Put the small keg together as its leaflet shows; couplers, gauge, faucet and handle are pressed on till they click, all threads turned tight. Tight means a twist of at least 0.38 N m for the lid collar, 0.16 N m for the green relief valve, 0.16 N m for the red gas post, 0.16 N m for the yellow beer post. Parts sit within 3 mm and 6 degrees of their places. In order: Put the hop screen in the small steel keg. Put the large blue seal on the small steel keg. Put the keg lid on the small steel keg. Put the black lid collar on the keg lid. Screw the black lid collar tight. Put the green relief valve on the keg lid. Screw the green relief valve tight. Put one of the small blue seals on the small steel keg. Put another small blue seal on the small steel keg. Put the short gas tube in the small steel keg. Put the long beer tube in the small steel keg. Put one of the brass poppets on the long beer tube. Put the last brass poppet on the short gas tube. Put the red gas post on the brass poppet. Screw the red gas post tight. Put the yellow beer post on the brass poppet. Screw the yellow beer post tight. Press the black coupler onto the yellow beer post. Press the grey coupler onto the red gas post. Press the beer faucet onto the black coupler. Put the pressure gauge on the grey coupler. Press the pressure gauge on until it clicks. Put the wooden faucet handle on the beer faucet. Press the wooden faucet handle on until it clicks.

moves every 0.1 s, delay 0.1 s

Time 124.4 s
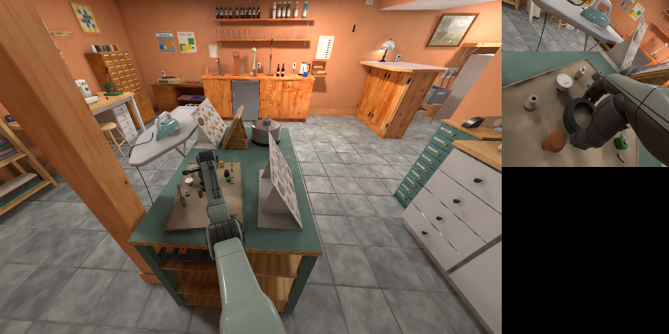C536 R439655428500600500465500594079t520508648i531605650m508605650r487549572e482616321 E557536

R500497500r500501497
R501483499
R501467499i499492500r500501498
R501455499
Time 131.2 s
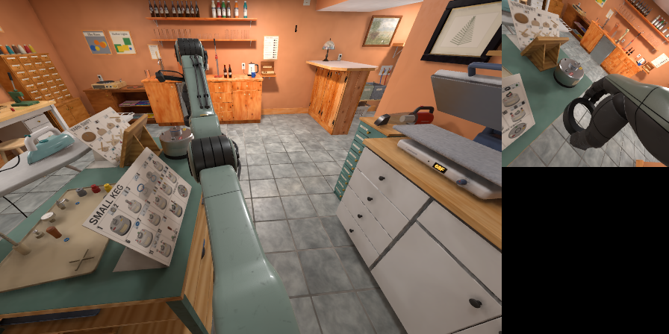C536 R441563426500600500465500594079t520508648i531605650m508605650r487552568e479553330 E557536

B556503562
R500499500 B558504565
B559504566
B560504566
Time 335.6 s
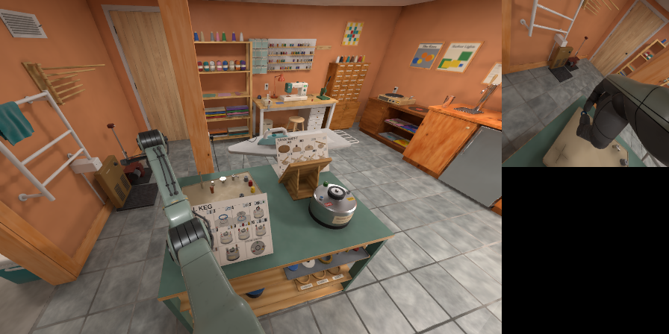C536 R397621403497600504446495584001t522541629i525569631m508554578r487551569e459607314 E557536

B533501532
R500500500 B530501528
B527501526
B524501523
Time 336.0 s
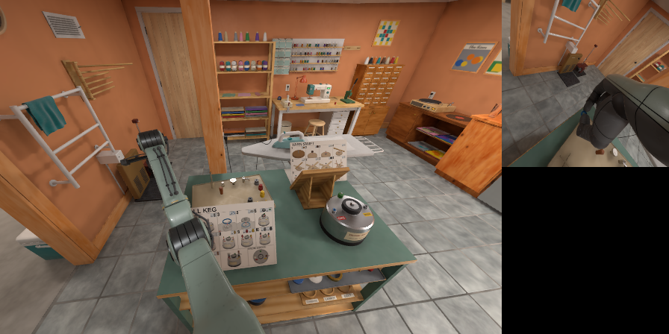C536 R397621404497600504446495584001t522541629i525569631m508554578r487551569e459607314 E557536

B521500519
R500500500 B518500516
B515500514
R501499500 B511500512
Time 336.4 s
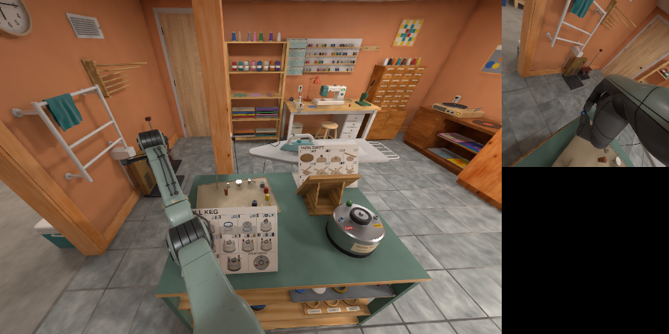C536 R397622404497600505446495584001t522541629i525569631m508554578r487551569e459607315 E557536

B507500509
B504500507
hold
hold
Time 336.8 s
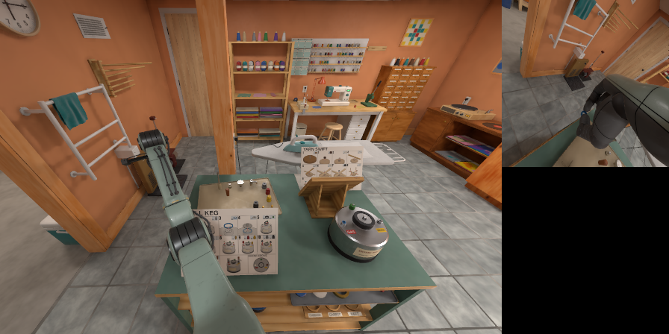C536 R397621404497600505446495584001t522541629i525569631m508554578r487551569e460607315 E557536

hold
R516501498500501500500 B500500500
R533502496500503500500
R545503496500504500500
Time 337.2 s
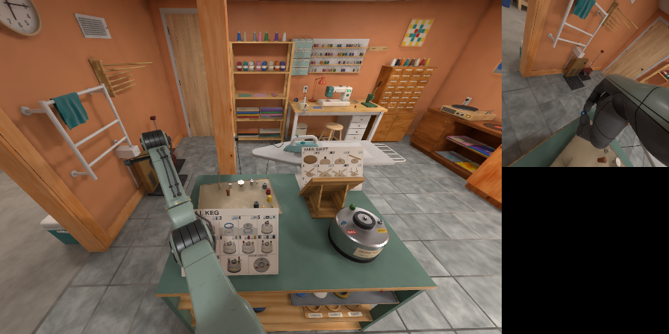C536 R402622403497600505447495585001t522541629i525569631m508554578r487551569e462609315 E557536

R551503495500505500500
R552504494499505500500
R552504494499504500500
R553504495499505499500
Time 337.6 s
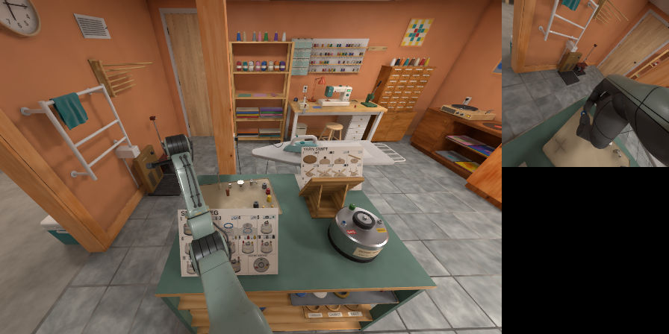C536 R424623401497600505453494588001t522541629i525569631m508554578r487551569e471621314 E557536

R554504495499505499500
R554503494499505500500
R554504494499505500500
R553504495499505499500
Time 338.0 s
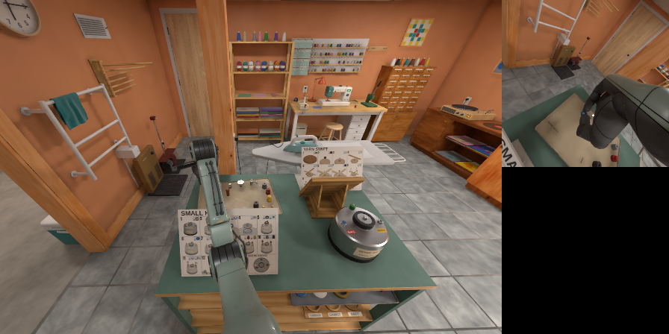C536 R447625398497600505460494592001t522541629i525569631m508554578r487551569e483630313 E557536

R553504495499505499500
R553504494500504499500
R553504494500504499500
R553504494499505500500
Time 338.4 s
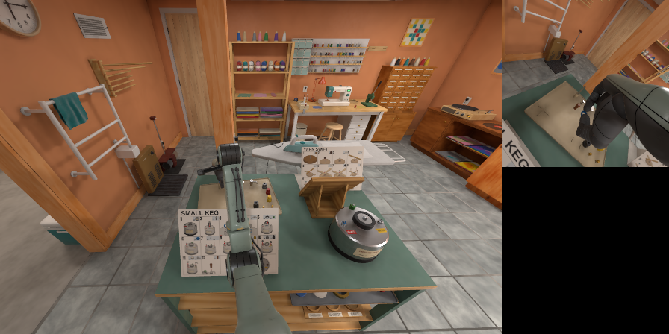C536 R471627396498600506467494594001t522541629i525569631m508554578r487551569e495636311 E557536

R553504495499505500500
R552504495499505499500
R552505494500505499500
R552505494500505500500
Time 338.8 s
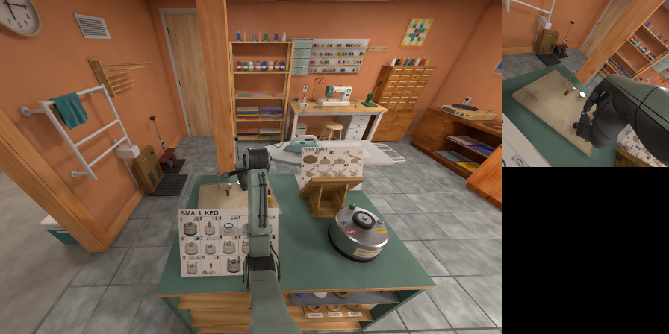C536 R494629393499600505474494596001t522541629i525569631m508554578r487551569e508640309 E557536

R552505494499505500500
R552506494499504499500
R552507495500504499500t502505498
R551506495500505500500
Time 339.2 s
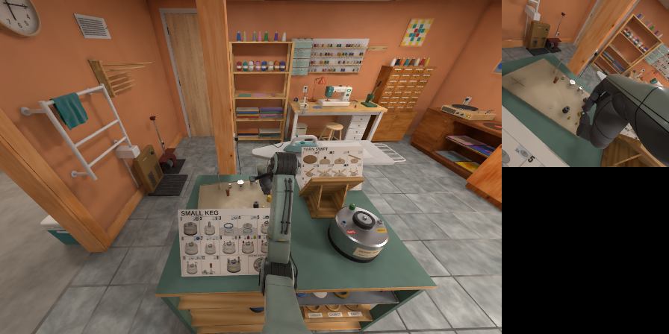C536 R518631391499600505481495598001t522541629i525569631m508554578r487551569e520642306 E557536

R551506494500505500500
R552506494500505500500
R552506494500505499500
R551507495500505499500
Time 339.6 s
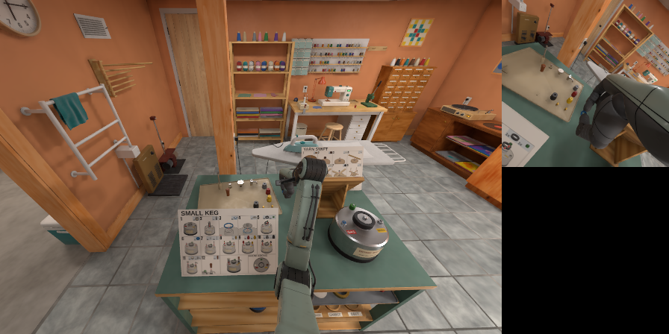C536 R541634388499600505488495599001t523541629i525569631m508554578r487551569e532644303 E557536

R551508495500505500500
R551507494500505500500
R552507494500505499500
R552507494500504499500
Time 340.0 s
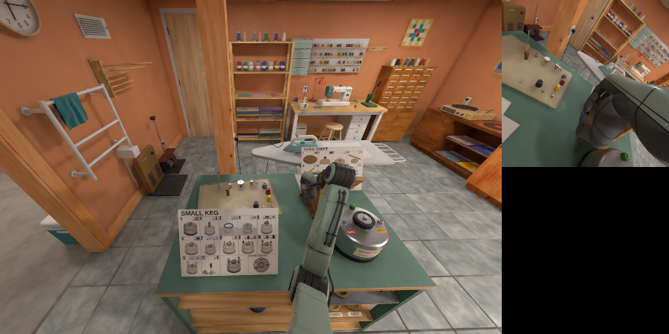C536 R564638386499600505496495600001t523541629i525569631m508554578r487551569e542643299 E557536

R551508495500505500500
R551509494500505500500
R551508494500505499500
R551508494501505499500
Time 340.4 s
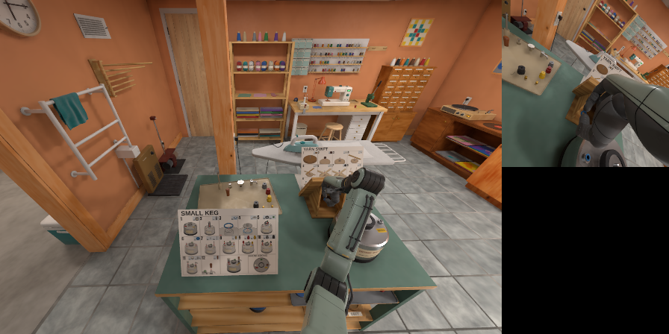C536 R587641383499600505503495600001t523541629i525569631m508554578r487551569e553641296 E557536

R551509494501505499500
R551510495500505499500
R551510495500505499500
R550511495501505499500
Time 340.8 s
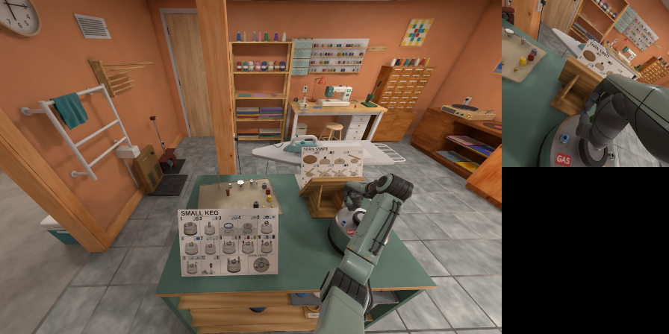C536 R610646381500600505510495599001t523541629i525569631m508554578r487551569e562636294 E557536

R550511495501505499500
R550512495500505499500
R550514495500505499500
R548517495501505499500
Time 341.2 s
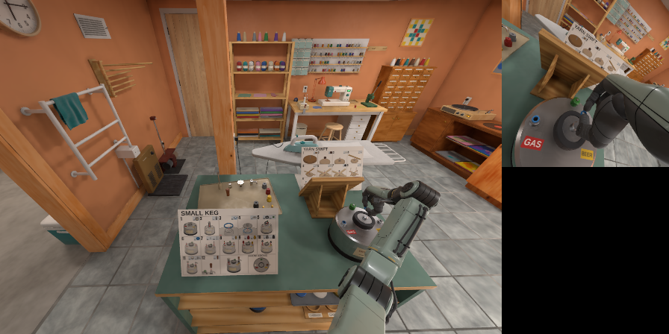C536 R633651378500600505517495598001t523541629i525569631m508554578r487551569e572629292 E557536

R545520495501504499500
R535522496500504499500
R524523498500504499500
R512521500
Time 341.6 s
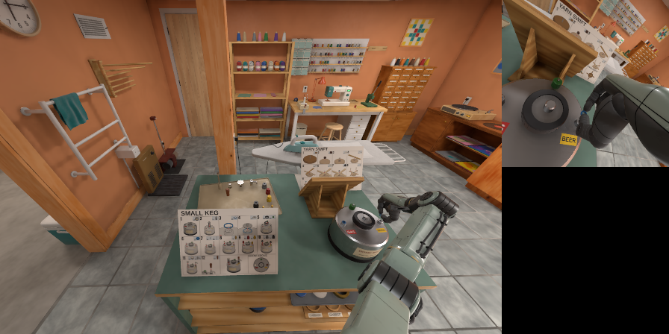C536 R651661376500600505524496597001t524541629i525569631m508554578r487551569e581619291 E557536

R504517501
R500509501t500504498
R499503501
hold
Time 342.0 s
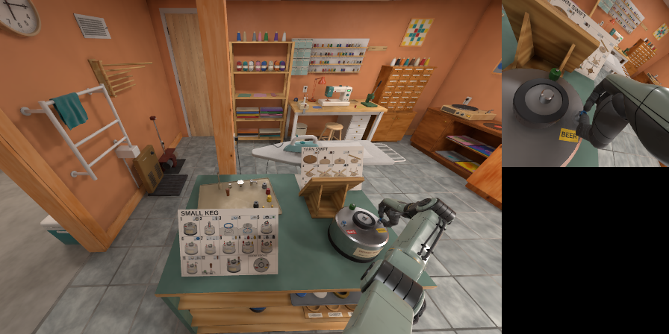C536 R653667376501600505524495597001t523541629i525569631m508554578r487551569e583618290 E557536

hold
hold
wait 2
R500502500
R501505500
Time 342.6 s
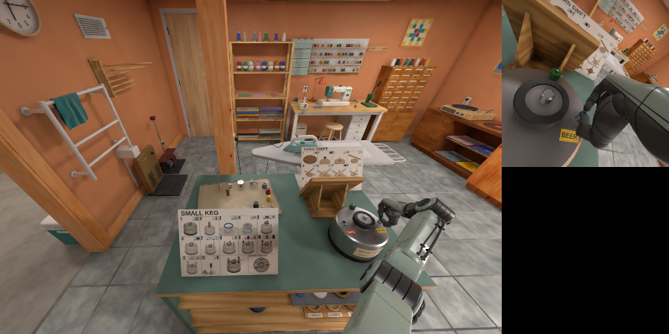C536 R653667376501600505525495597001t523541629i525569631m508554578r487551569e582618290 E557536

Rm500500501r500500501
hold
hold
Rt499503499i500497499m500499501r500500501
hold
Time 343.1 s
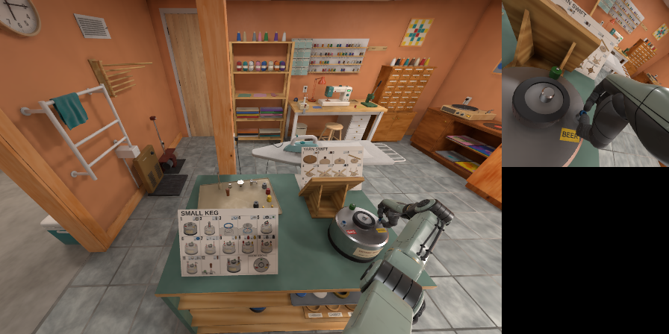C536 R653668376501600505524495597001t523541629i525569631m508554579r487551570e582618290 E557536

Rt500501500i500499500m500501500
Rt501500500i501500500m500501499r500500499
Rt501499500i500501500
Rt501498500i500502500
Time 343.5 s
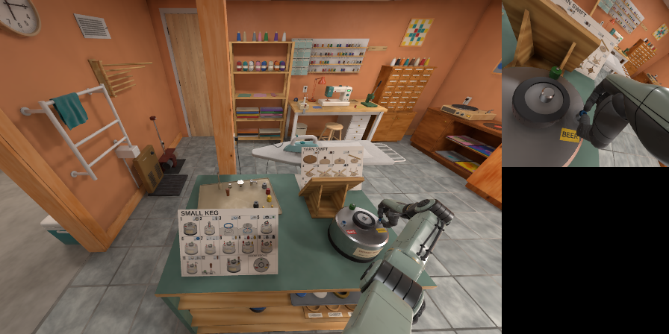C536 R654668376501600505525495597002t523541629i525569631m508554579r487551571e582618290 E557536

Rt500497500i499504500m500499502r500499502
Ri499505499m500499506r500499505
Rm500500507r500499506
Rt499500500m500500507r500499506
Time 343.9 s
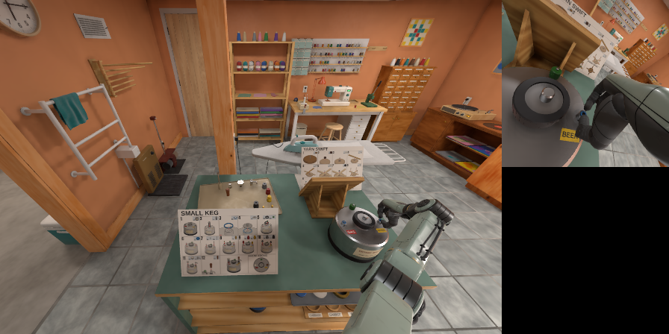C536 R654668376501600505525495597006t523538629i524573631m508553581r487550572e582618290 E557536

Rr500499504
R500499500r500499503
R500495500m499500502
R500490500r500500501
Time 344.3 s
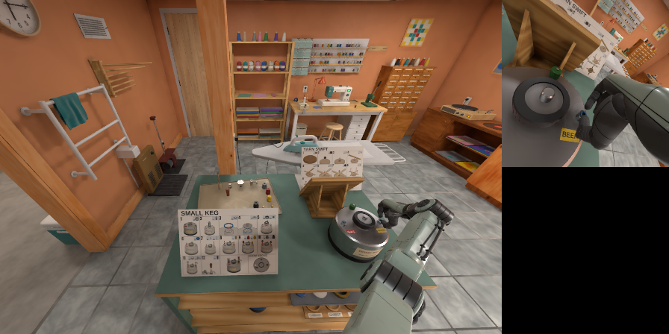C536 R654668376501600505524495597007t522538629i524575631m508553588r487548579e583618290 E557536

R500486500m500500501
R500485500
R500490500
R500497500500500500500
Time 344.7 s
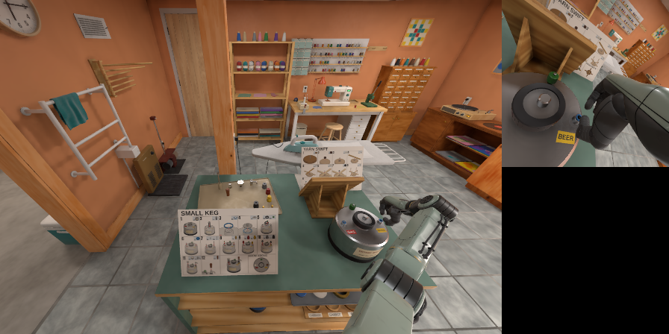C536 R654662376501600505525495597007t522538629i524575631m508553589r487548580e583617291 E557536

R500500500
hold
hold
Rt501497505i499505507
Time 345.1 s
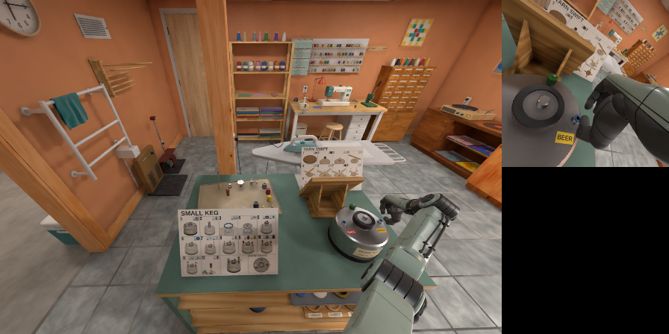C536 R653662376501600505525495597007t522538629i524575631m508553589r487548580e583617291 E557536

Rt500483515i496520517
Rt501464519i496538518
Rt500460513i498538509
Rt498469503i500527500
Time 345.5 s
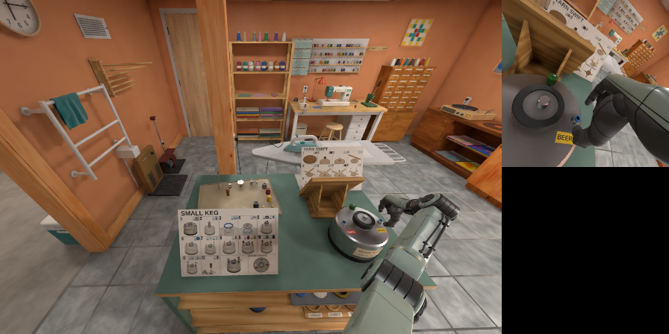C536 R653662376501600505525495597050t523511648i519607650m508553590r487548580e583617291 E557536

Rt497484499
Rt497493498
hold
hold
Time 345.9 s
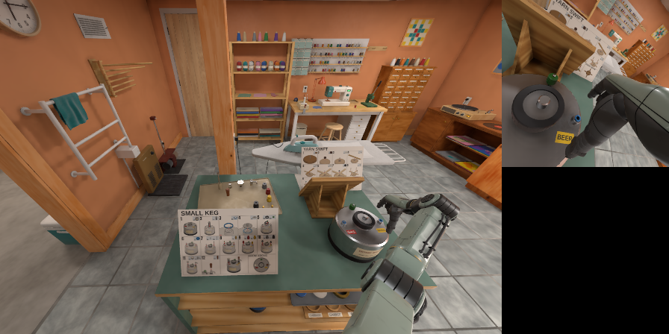C536 R654662376501600505525495597082t520488648i519625648m508553590r487548580e583617291 E557536

R500491500t500508501i500492501
R500482500t500512501i500489501
R500482500t500513501i500488501
R500487499t500511500i500490500
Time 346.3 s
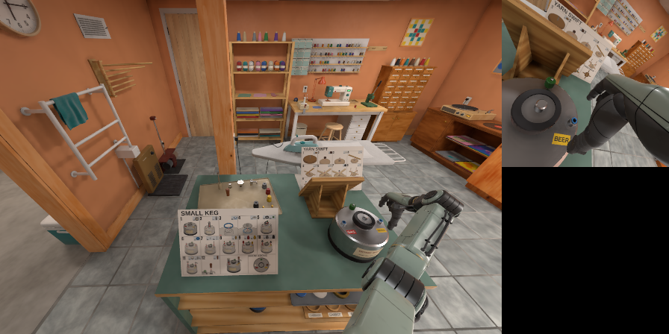C536 R654657376501600505525495597067t520497649i520615650m508553590r487548580e583616291 E557536

R500493500t500511500i500490500
R500498500t500511500i500489500
Rt500511500i500489500
Rt500511500i500489500
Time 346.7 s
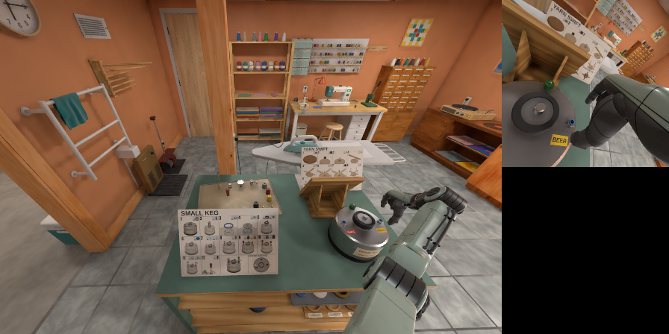C536 R654654376501600505525495597047t520511649i520601650m508553590r487548580e584615291 E557536

Rt500510500i500490500
Rt500509500i500490500 B499500499
Rt500509500i501489500 B497500496
Rt500509500i501489500 B494500493
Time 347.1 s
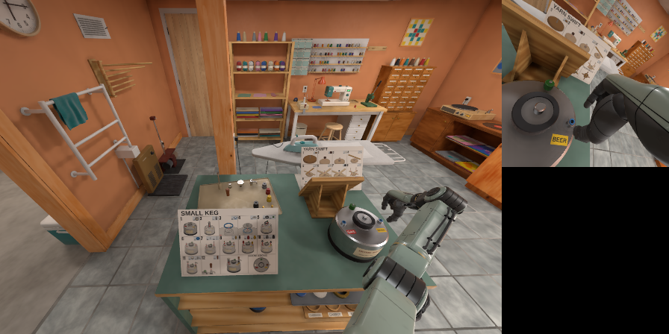C536 R653654376501600505525495597028t520523649i520588650m508553590r487548580e583615291 E557536

Rt500509500i501490500 B491500489
Rt500508500i500496500 B488500485
Rt500503500i500497500 B485500481
Ri499500500 B482500478
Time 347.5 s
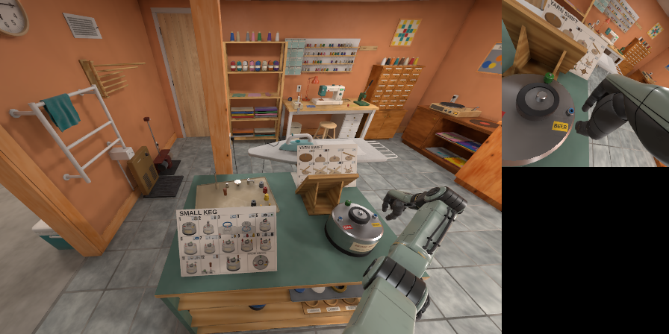C536 R653654376501600505525495597012t520534649i521578650m508553590r487548580e584615292 E557536

R500500499t500502499i500496499m500500499r500500499 B479500475
Rt500501500i500499500m499500500r500501500 B475501471
R500499499t500501500i500499500r500501500 B473501467
Rt500503499i500498499m500500498r500500498 B470501465
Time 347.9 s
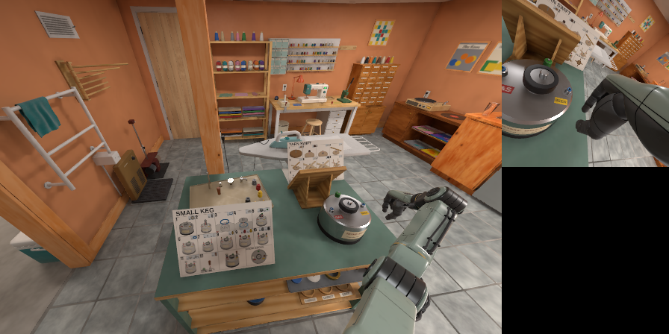C536 R654655376501600505525495597010t520535648i521576650m508553589r487549579e584615293 E557536

R500499499t500501500i500501500m500500501r500499500 B468501463
Rt500501500i500499500m500500501 B465501459
Rt500502500i500498500m500500498r500500498 B463502455
Rm500500496r500500497 B460502452
